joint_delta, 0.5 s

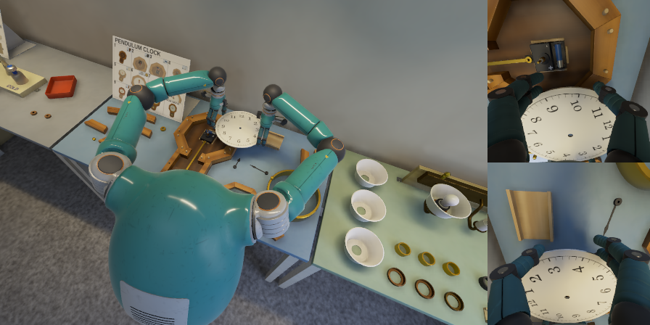R joints 99 58 -59 96 90 -99 -117, 529 -166 115, -1 0 -100, -100 6 1, 78, tips 0 -46 145, 12 45 147, -12 52 146. L joints 108 41 -67 78 -91 97 43, 571 65 116, 1 1 -100, 96 -29 1, 77, tips 0 47 146, 12 -45 147, -12 -49 146. Torso joints 406. Base. Camera -186 -179 907, 57 7 -82, 23 -97 7

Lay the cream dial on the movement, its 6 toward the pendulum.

R499500501498500504498486t500502500i500500500m500496500 L502493500494501499498486t500497500i500500500m500503500 B462541567
